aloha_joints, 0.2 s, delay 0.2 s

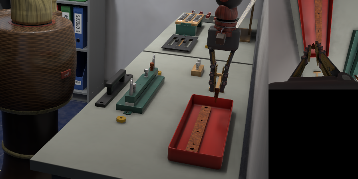R joints 3 56 13 48 0 63 -107, 835 -47 119, 0 0 -100, -97 -23 0, 14. Torso joints 253. Base. Camera 1203 -1258 574, -45 82 -36, 87 49 5
[0.059, 0.977, 0.222, 0.835, -0.002, 1.101, -1.861, 0.11, 0.253, 0.000, 0.000, 0.000]

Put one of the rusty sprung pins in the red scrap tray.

[0.059, 0.990, 0.219, 0.822, -0.002, 1.094, -1.861, 0.06, 0.253, 0.000, 0.000, 0.000]
